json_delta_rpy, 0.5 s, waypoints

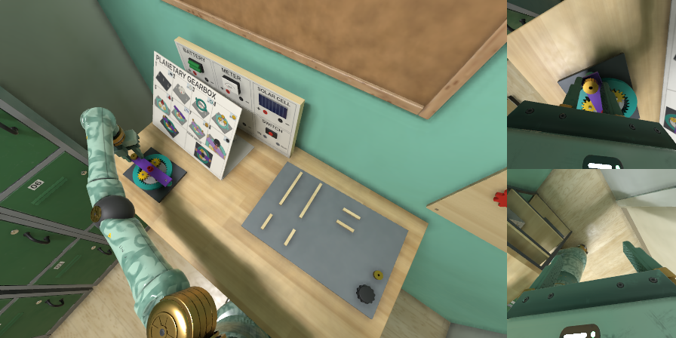R 505 -403 187, 0 0 -100, 0 -100 0, 110. L 48 822 56, 0 -2 -100, 98 -18 0, 35. Camera 275 229 776, 18 41 -89, 88 -46 -4

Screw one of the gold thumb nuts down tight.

{"right": {"position": {"x": 0.2, "y": 0.1, "z": -0.3}, "rotation": {"roll": 0.1, "pitch": 0.1, "yaw": 0.0}}, "left": {"position": {"x": -1.5, "y": 1.5, "z": 1.4}, "rotation": {"roll": 0.5, "pitch": 0.5, "yaw": 62.1}}}
